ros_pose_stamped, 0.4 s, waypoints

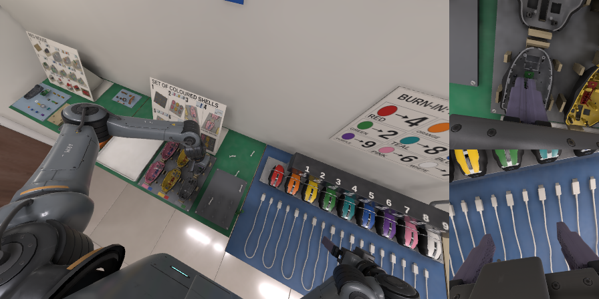R 296 -402 147, 34 0 -94, 0 -100 0, 94. L 390 241 41, 1 0 -100, 1 100 0, 4. Base. Head 25 66. Camera 214 26 794, 37 17 -91, 42 -91 0
right_pose: {position: {x: 0.2963, y: -0.4019, z: 0.1468}, orientation: {x: -0.985, y: -0.002, z: -0.174, w: 0.002}}
right_gripper: {position: 0.0940}
left_pose: {position: {x: 0.3896, y: 0.2408, z: 0.0406}, orientation: {x: 0.007, y: 1.000, z: -0.001, w: 0.003}}
left_gripper: {position: 0.0039}
base: {forward: 0.0000, left: 0.0000, turn_left: 0.000}
head: {pan: 0.436, tilt: 1.150}

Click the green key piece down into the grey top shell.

right_pose: {position: {x: 0.2959, y: -0.4032, z: 0.1470}, orientation: {x: -0.985, y: -0.002, z: -0.174, w: 0.002}}
left_pose: {position: {x: 0.3881, y: 0.2413, z: 0.0445}, orientation: {x: 0.006, y: 1.000, z: -0.001, w: 0.000}}
left_gripper: {position: 0.0070}
base: {forward: 0.0000, left: 0.0001, turn_left: 0.000}
head: {pan: 0.434, tilt: 1.151}
